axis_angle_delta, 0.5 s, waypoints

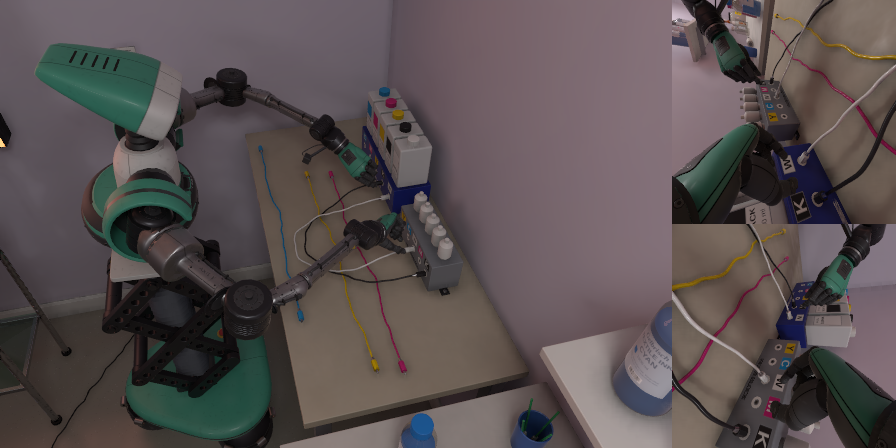R 634 -199 109, 68 -12 -72, 16 99 -1, 16, tips 15 25 124, 15 69 126, 6 43 71, -10 40 62, -21 39 58. L 636 85 106, 67 10 -74, -12 99 2, 17, tips 15 -25 125, 15 -69 126, 6 -44 70, -10 -40 62, -22 -39 58. Base. Camera 237 -1101 1138, 17 69 -70, 97 -24 -1

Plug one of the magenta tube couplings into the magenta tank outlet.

right position: -1.9 -11.9 -0.2; rotation: -0.06 -0.07 -1.00 34.6; gripper: 1.6; thumb: 0.0 -0.1 0.0; index: 0.0 -0.1 0.0; middle: 0.0 0.0 0.3; ring: 0.0 0.0 0.3; little: 0.0 0.0 0.2
left position: -1.8 6.9 0.1; rotation: 0.05 -0.07 1.00 34.5; gripper: 1.6; thumb: 0.0 0.0 0.0; index: 0.0 0.1 0.0; middle: 0.0 0.0 0.3; ring: 0.0 0.0 0.3; little: 0.0 0.0 0.2
base: 0.0 0.0 0.0
